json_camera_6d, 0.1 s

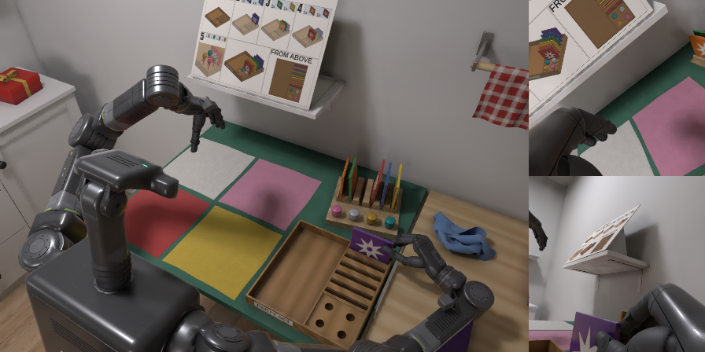R 324 187 1074, -74 1 68, -5 -100 -3, 0, tips 32 49 120, 16 59 127, 5 45 122, -12 47 120, -27 49 110. L -148 -105 1084, 3 74 67, -51 58 -63, 96, tips 15 12 123, 21 -106 124, 4 -106 125, -13 -107 122, -28 -104 102. Base. Camera 956, -3 -74 -67
{"right": {"position": [0.324, 0.187, 1.074], "rotation": [-0.676, 0.059, -0.734, -0.050, -0.998, -0.035], "gripper": 0.000, "thumb": [0.032, 0.049, 0.120], "index": [0.016, 0.059, 0.127], "middle": [0.005, 0.045, 0.122], "ring": [-0.012, 0.047, 0.120], "little": [-0.027, 0.049, 0.110]}, "left": {"position": [-0.148, -0.105, 1.084], "rotation": [0.859, 0.325, -0.395, -0.510, 0.585, -0.630], "gripper": 0.096, "thumb": [0.015, 0.012, 0.123], "index": [0.021, -0.106, 0.124], "middle": [0.004, -0.106, 0.125], "ring": [-0.013, -0.107, 0.122], "little": [-0.028, -0.104, 0.102]}, "base": [0.000, 0.000, 0.000]}

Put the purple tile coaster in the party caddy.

{"right": {"position": [0.323, 0.187, 1.075], "rotation": [-0.689, 0.022, -0.725, -0.028, -1.000, -0.003], "gripper": 0.000, "thumb": [0.030, 0.048, 0.120], "index": [0.016, 0.059, 0.126], "middle": [0.005, 0.046, 0.122], "ring": [-0.012, 0.048, 0.120], "little": [-0.027, 0.050, 0.110]}, "left": {"position": [-0.148, -0.105, 1.084], "rotation": [0.859, 0.325, -0.395, -0.510, 0.585, -0.630], "gripper": 0.096, "thumb": [0.015, 0.012, 0.123], "index": [0.021, -0.106, 0.124], "middle": [0.004, -0.106, 0.125], "ring": [-0.013, -0.107, 0.122], "little": [-0.028, -0.104, 0.102]}, "base": [0.000, 0.000, 0.000]}
